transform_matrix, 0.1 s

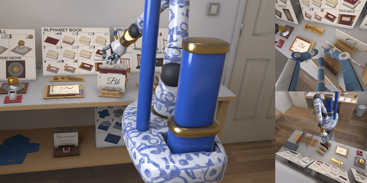R 525 203 981, 49 47 -73, -1 -84 -55, 20, tips 0 -18 147, 15 9 147, -16 9 147. Base. Camera -970 427 1476, 88 -24 -41, -23 -97 6
matrix: 0.871 -0.011 0.492 0.525 -0.278 -0.835 0.474 0.203 0.406 -0.550 -0.730 0.981; gripper: 0.020; thumb: 0.000 -0.018 0.147; index: 0.015 0.009 0.147; middle: -0.016 0.009 0.147
base: 0.000 0.000 0.000

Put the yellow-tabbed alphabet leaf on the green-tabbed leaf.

matrix: 0.869 0.221 0.443 0.543 -0.093 -0.805 0.585 0.155 0.486 -0.550 -0.679 0.983; thumb: 0.000 -0.018 0.146; index: 0.015 0.009 0.146
